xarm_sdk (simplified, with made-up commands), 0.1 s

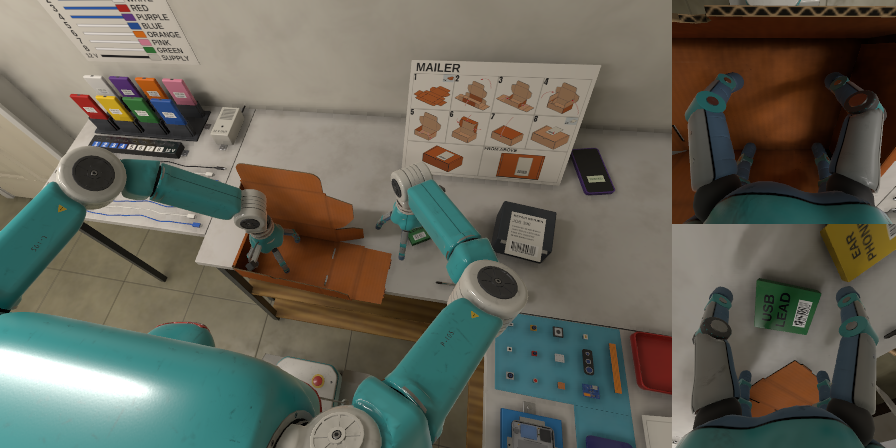R 531 -303 800, -2 1 -100, -100 6 2, 126, tips 0 -72 124, 73 0 123, 0 73 123, -72 0 123. L 433 28 785, -1 1 -100, -66 75 1, 110, tips 0 62 123, 61 0 123, 0 -62 123, -62 0 123. Base. Camera 93 -316 1653, 44 20 -87, 20 -97 -13
right.set_servo_cartesian([531.4, -303.2, 800.1, 178.8, 0.3, -93.3])
right.set_gripper_position(850)
right.move_thumb(0.0, -72.5, 123.6)
right.move_index(73.1, 0.0, 123.0)
right.move_middle(0.0, 72.7, 122.8)
right.move_ring(-72.5, 0.0, 123.3)
left.set_servo_cartesian([433.3, 27.8, 785.3, 179.3, -0.3, -138.3])
left.set_gripper_position(741)
left.move_thumb(0.0, 61.6, 123.3)
left.move_index(61.1, 0.0, 123.4)
left.move_middle(0.0, -61.8, 123.0)
left.move_ring(-61.6, 0.0, 123.0)
base.move(0.0, 0.0, 0.0)

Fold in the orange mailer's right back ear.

right.set_servo_cartesian([531.4, -303.1, 800.3, 178.8, 0.3, -93.3])
right.move_thumb(0.0, -72.4, 123.6)
right.move_index(72.8, 0.0, 122.5)
right.move_middle(0.0, 72.7, 122.7)
right.move_ring(-72.2, 0.0, 122.9)
left.set_servo_cartesian([433.3, 28.4, 774.9, 179.4, -0.2, -138.4])
left.set_gripper_position(739)
left.move_thumb(0.0, 61.8, 123.3)
left.move_index(61.4, 0.0, 123.4)
left.move_middle(0.0, -61.6, 122.8)
left.move_ring(-61.3, 0.0, 122.9)
base.move(0.1, 0.0, 0.0)
